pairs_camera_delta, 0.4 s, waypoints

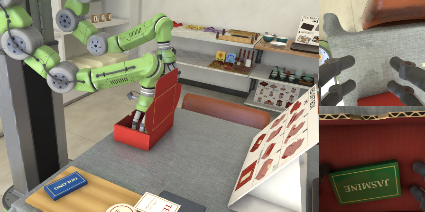R -49 91 1066, -7 91 42, 44 -35 83, 108, tips 19 -62 146, 18 62 146, -18 62 146, -18 -81 139. L 35 -106 1241, 9 93 35, 82 13 -55, 44, tips 18 30 147, 18 -30 147, -18 -30 147, -18 30 147. Base. Camera 551, 6 -91 -42

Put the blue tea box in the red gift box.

R: position x=+1 y=-16 z=-6 rotation rx=-0.7 ry=+0.5 rz=-1.2 grip=-4 thumb thumb_x=+0 thumb_y=+3 thumb_z=+1 index index_x=+0 index_y=-2 index_z=+0 middle middle_x=+0 middle_y=-2 middle_z=+0 ring ring_x=+0 ring_y=+21 ring_z=+7 | L: position x=-1 y=-1 z=+1 grip=+1 thumb thumb_x=+0 thumb_y=+0 thumb_z=+0 index index_x=+0 index_y=+0 index_z=+0 middle middle_x=+0 middle_y=+0 middle_z=+0 ring ring_x=+0 ring_y=+0 ring_z=+0 | base forward=+0 left=+0 turn_left=+0.0
